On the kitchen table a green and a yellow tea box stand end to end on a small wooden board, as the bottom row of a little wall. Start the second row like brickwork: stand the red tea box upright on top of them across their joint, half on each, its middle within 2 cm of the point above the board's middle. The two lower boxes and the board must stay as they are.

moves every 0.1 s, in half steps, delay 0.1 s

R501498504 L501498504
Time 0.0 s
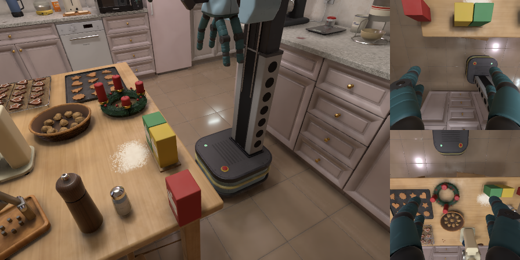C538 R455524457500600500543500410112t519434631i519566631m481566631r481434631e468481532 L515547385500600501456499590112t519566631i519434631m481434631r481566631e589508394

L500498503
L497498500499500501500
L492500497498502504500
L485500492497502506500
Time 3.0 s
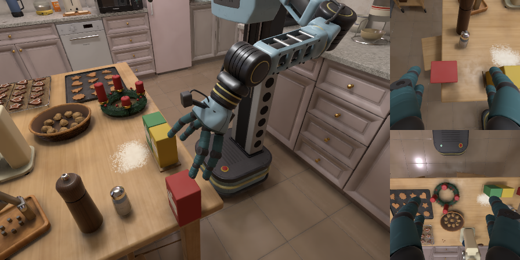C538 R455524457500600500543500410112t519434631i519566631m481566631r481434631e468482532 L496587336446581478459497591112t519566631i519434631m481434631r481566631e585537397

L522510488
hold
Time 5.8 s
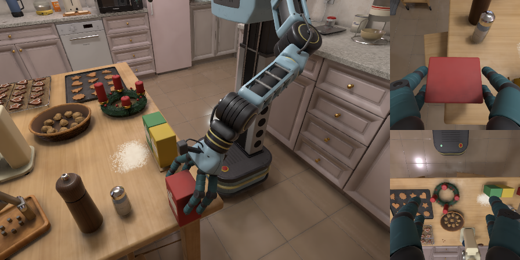C538 R455524457500600500543500410112t519434631i519566631m481566631r481434631e468482532 L492610329447581474456500590090t519553631i519447631m481447631r481553631e570549401

L497506500t500488500i500511500m500511500r500489500
Lt500489500i500511500m500511500r500489500
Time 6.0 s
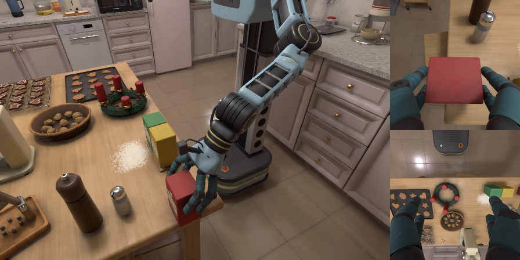C538 R455524457500600500543500410112t519434631i519566631m481566631r481434631e468482531 L492610328447581474456500590082t519548631i519451631m481451631r481549631e570549401

Lt500496500i500504500m500504500r500496500
Lt500497500i500505500m500505500r500495500
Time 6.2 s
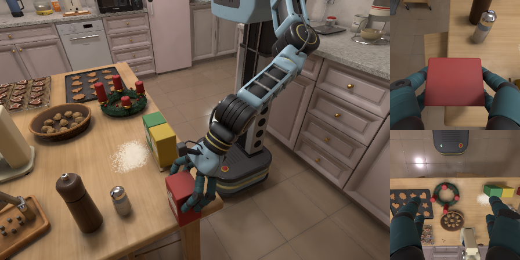C538 R455524457500600500543500410112t519434631i519566631m481566631r481434631e468482532 L491611328447581474456500590070t519542631i519456631m481456631r481543631e568550401

Lt500493500i500510500m500510500r500490500
Lt500491499i500514499m500514499r500487499
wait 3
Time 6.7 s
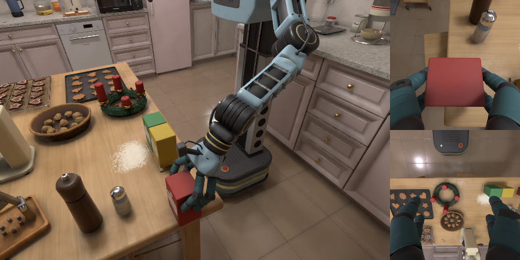C538 R455524457500600500543500410112t519434631i519566631m481566631r481434631e468482531 L491611328447581474456500590066t519541631i519458631m481459631r481541631e568550401

L501484504
L500468506
L500436508
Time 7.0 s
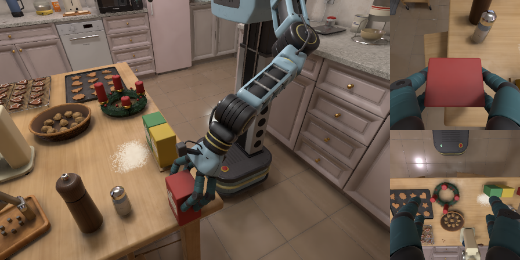C538 R455524456500600500543500410112t519434631i519566631m481566631r481434631e468482531 L491610328447581474456500590066t519541631i519458631m481459631r481541631e568550401

L497408511
L496380514
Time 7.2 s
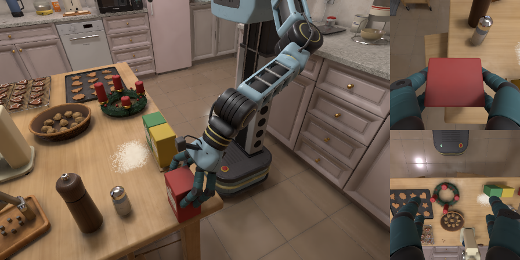C538 R455524456500600500544500410112t519434631i519566631m481566631r481434631e468482532 L491604329447581474456500590066t519541631i519458631m481459631r481541631e572547399

L495364521e529460482
L490358533501502499500
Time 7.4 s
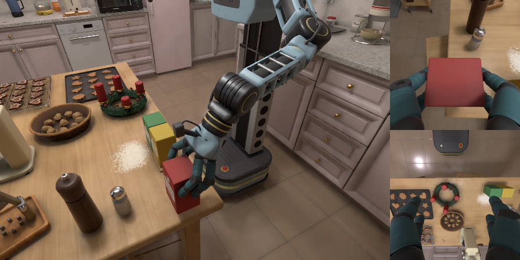C538 R455524457500600500543500410112t519434631i519566631m481566631r481434631e468482532 L491597329447581473456500590066t519541631i519458631m481459631r481541631e573545399

L483362550
L475378574
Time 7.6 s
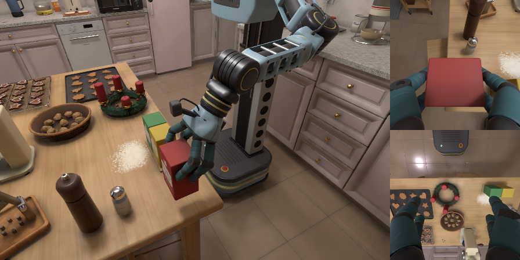C538 R455524457500600500543500410112t519434631i519566631m481566631r481434631e467481532 L490586332447581474456500590066t519541631i519458631m481459631r481541631e576542397

L467400597
L459428618
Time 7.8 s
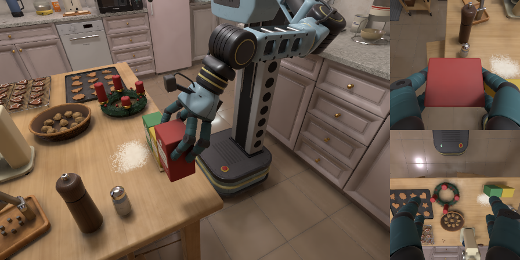C538 R455524456500600500543500410112t519434631i519566631m481566631r481434631e467481532 L488576337448581474456500590066t519541631i519458631m481459631r481541631e579539396

L454454631
L451476639501502501500
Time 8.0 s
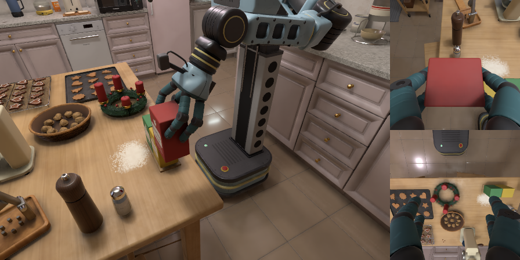C538 R455524457500600500543500410112t519434631i519566631m481566631r481434631e467481532 L484571346448581474456501590066t519541631i519458631m481459631r481541631e581536396

L450488642e488522505
L451498639
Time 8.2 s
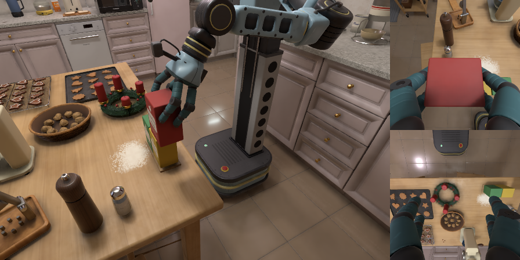C538 R455524457500600500543500410112t519434631i519566631m481566631r481434631e467481531 L481569357448581474456501590066t519541631i519458631m481459631r481541631e581536396

L452504632
L459512613
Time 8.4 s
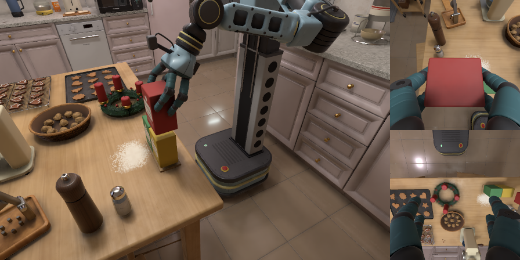C538 R455524457500600500543500410112t519434631i519566631m481566631r481434631e468482531 L477569367448581474456500590066t519541631i519458631m481459631r481541631e580538396

L467518592
L478522565
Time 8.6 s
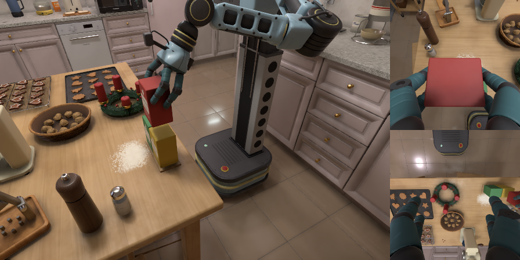C538 R455524457500600500543500410112t519434631i519566631m481566631r481434631e468482531 L473570376447581474457500590066t519541631i519458631m481459631r481541631e578541397

L488524540
L496518522
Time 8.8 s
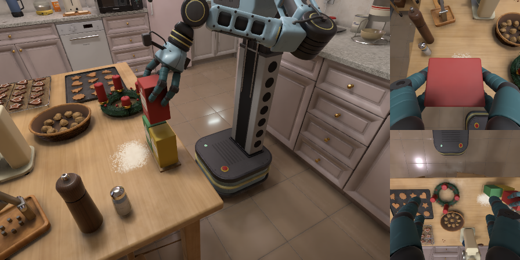C538 R455524457500600500543500410112t519434631i519566631m481566631r481434631e468482531 L471572381447581475457500590066t519541631i519458631m481459631r481541631e576543397

L498510510
hold
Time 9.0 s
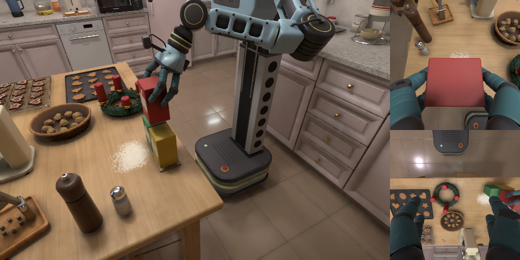C538 R455524457500600500543500410112t519434631i519566631m481566631r481434631e468482531 L471574383447581475457500590066t519541631i519458631m481459631r481541631e575544398

hold
hold
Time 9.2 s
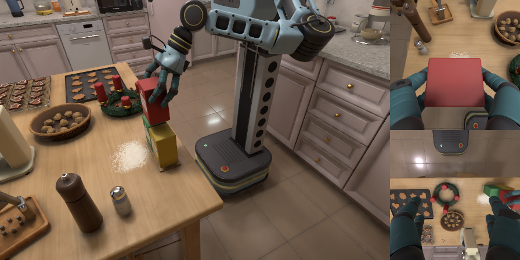C538 R455524457500600500543500410112t519434631i519566631m481566631r481434631e468482531 L471575383447581475457500590066t519541631i519458631m481459631r481541631e575544398

hold
L503504503499502501500
L503512503
L503522503
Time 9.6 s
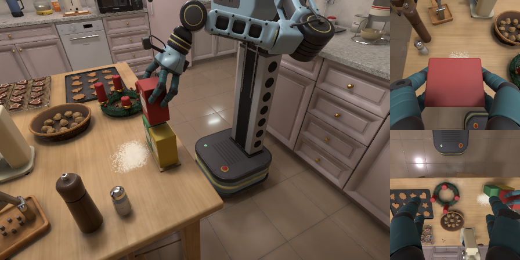C538 R455524457500600500543500410112t519434631i519566631m481566631r481434631e468482531 L471575383447581475457500590066t519541631i519458631m481459631r481541631e575544398

L503528503499500501500
L503528503
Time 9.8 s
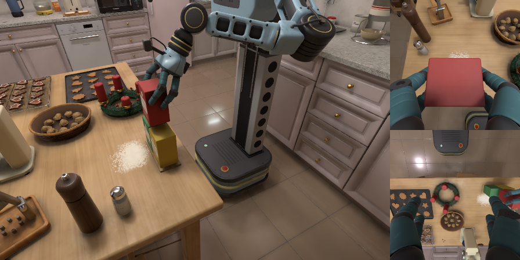C538 R455524457500600500543500410112t519434631i519566631m481566631r481434631e468482531 L471576383447581475458500591066t519541631i519458631m481459631r481541631e576544398

L503526503
L501518501
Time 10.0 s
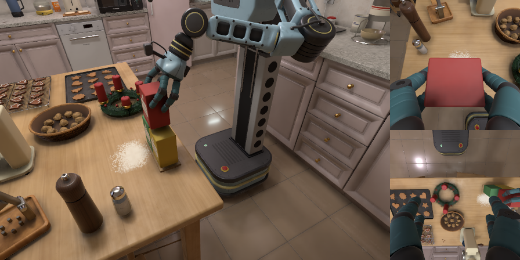C538 R455524457500600500543500410112t519434631i519566631m481566631r481434631e468482531 L471579383446581475457500591066t519541631i519458631m481459631r481541631e576545399

L501512501
L501506501
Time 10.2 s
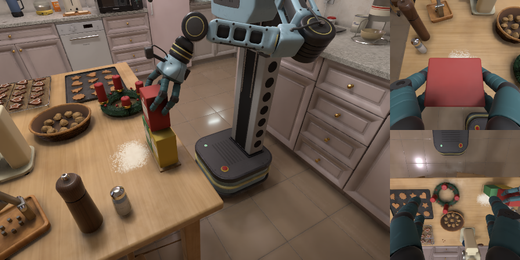C538 R455524457500600500543500410112t519434631i519566631m481566631r481434631e468482531 L471581383446581475457500590066t519541631i519458631m481459631r481541631e577545399

hold
hold
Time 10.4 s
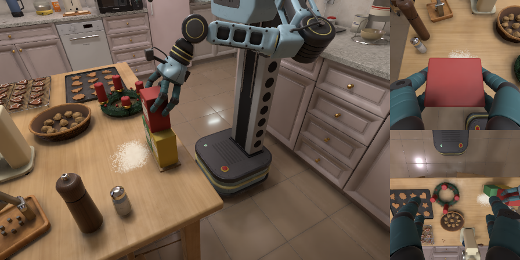C538 R455524457500600500543500410112t519434631i519566631m481566631r481434631e468482531 L471582383446581475457500591066t519541631i519458631m481459631r481541631e577546399

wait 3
L501500501
hold
hold
Lt500494500i500509500m500509500r500491500
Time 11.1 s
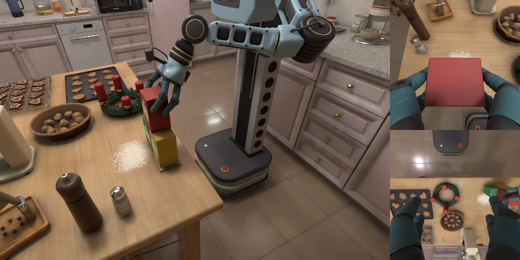C538 R455524457500600500543500410112t519434631i519566631m481566631r481434631e468482531 L471582383446581475457500591066t519541631i519458631m481459631r481541631e577546399

L500496503t500498500i500503500m500503500r500497500
L503494503t500501500i500499500m500499500r500501500
L503492503t500503500i500497500m500497500r500503500
L504482504t500505500i500495500m500495500r500505500
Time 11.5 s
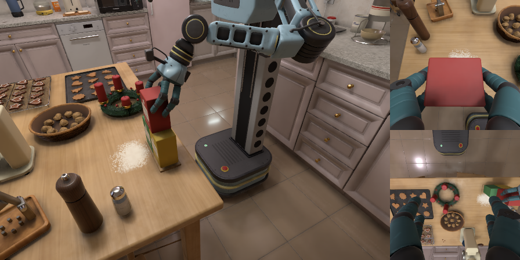C538 R455524457500600500543500410112t519434631i519566631m481566631r481434631e468482531 L471582383446581475457500590068t519542631i519457631m481457631r481542631e577546399

L508470506t500517500i500483500m500483500r500517500
L512448508t500520500i500478499m500478499r500521500
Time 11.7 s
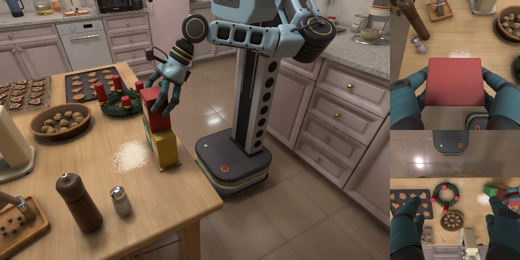C538 R455524456500600500543500410112t519434631i519566631m481566631r481434631e468482531 L471581383446581475457500590073t519544631i519455631m481455631r481544631e577545399

L518426511t500515500i500482499m500482499r500518499
L523402514t500509499m500490499r500510499e505470487
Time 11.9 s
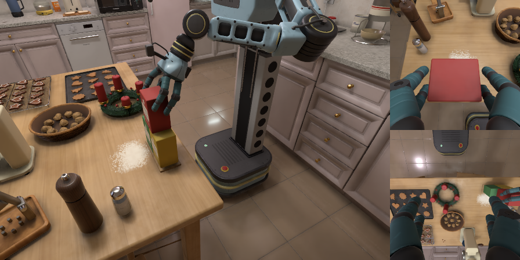C538 R455524457500600500543500410112t519434631i519566631m481566631r481434631e468482531 L472578383446580475457500590098t519557631i519443632m481444632r481556632e577544398

L528384516t500504500i500497500e504466486
L528382516
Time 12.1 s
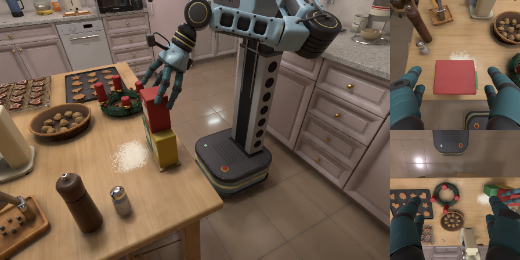C538 R455524457500600500543500410112t519434631i519566631m481566631r481434631e468482531 L473571384446580475457500590112t519564631i519435631m481435631r481564631e578541397

L526390514
L522414512
